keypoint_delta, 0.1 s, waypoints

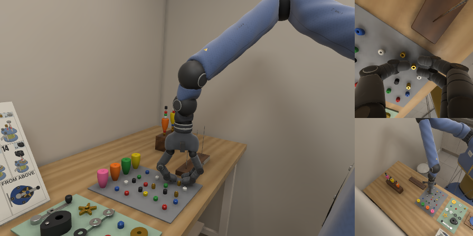R 33 380 710, 0 100 -1, 100 0 3, 14, tips 0 -19 159, 15 17 160, -15 17 160. Base. Camera 393, 2 22 97, 100 -7 0

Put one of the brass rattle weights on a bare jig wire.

R501515499499501501499501501t500501500i500500501m500500501 B500500500
